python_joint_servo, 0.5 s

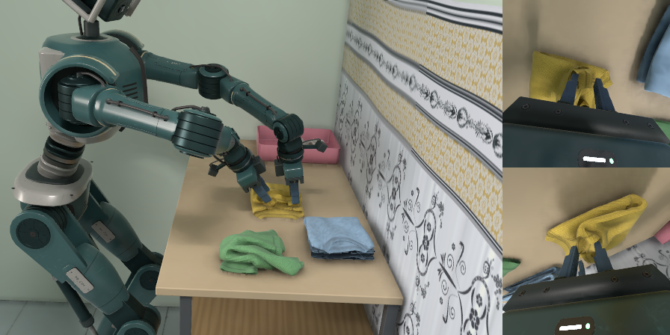R joints 89 36 -112 116 -141 54 -76, 487 -70 51, 56 26 -78, -5 96 28, 30. L joints 86 -19 -108 35 87 -80 -124, 567 -73 50, 18 19 -96, 1 -98 -19, 30. Torso joints 340. Base. Camera 336 -1390 646, 8 93 -37, 100 -6 6
right.servo_j([1.551, 0.636, -1.962, 2.022, -2.469, 0.938, -1.332])
right.gripper.move(0.030)
left.servo_j([1.509, -0.325, -1.883, 0.616, 1.512, -1.401, -2.172])
left.gripper.move(0.030)
torso.move(0.340)
base.move(0.000, 0.000, 0.000)

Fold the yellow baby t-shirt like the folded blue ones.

right.servo_j([1.610, 0.507, -1.995, 1.998, -2.394, 1.119, -1.328])
right.gripper.move(0.065)
left.servo_j([1.527, -0.200, -1.837, 0.793, 1.522, -1.326, -2.116])
left.gripper.move(0.065)
